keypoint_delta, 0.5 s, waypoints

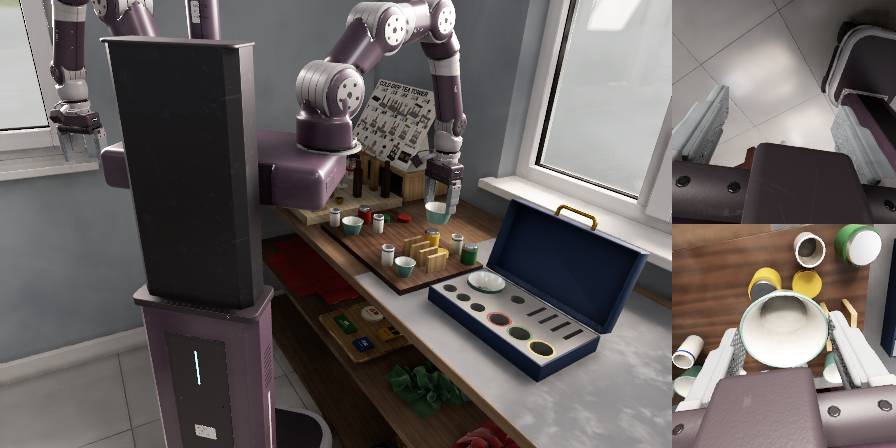R 298 483 1177, 0 100 0, 50 0 -87, 77. L -663 388 1208, 0 100 0, 97 0 -22, 94. Base. Camera 645, 1 42 91, 100 -3 0

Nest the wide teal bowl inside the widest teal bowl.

R578515311503501488495500506 L500500499500499500500499500 B500500500
